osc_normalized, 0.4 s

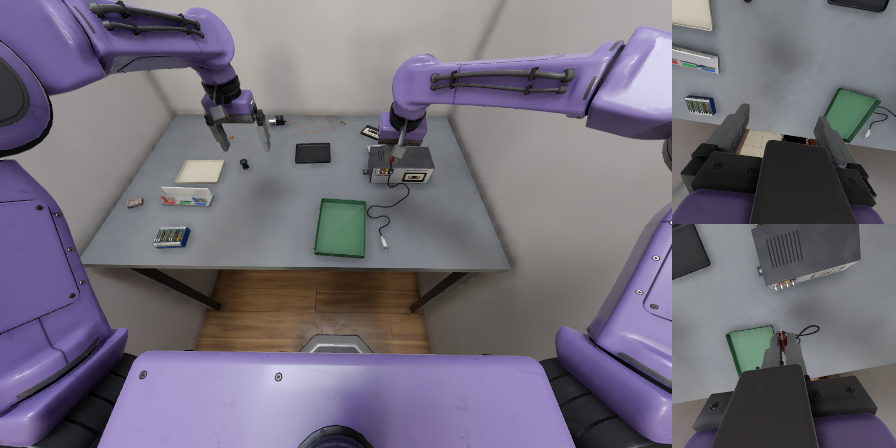R 583 -138 215, 24 -2 -97, -6 -100 0, 10. L 589 233 242, 0 0 -100, 0 -100 0, 94. Camera 120 1 611, 54 1 -84, 1 -100 0

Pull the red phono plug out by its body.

[-0.142, 0.049, 0.552, -0.018, -0.220, -0.050, 0.99, 0.000, 0.000, 0.000, 0.000, 0.000, 0.000, -1.00]
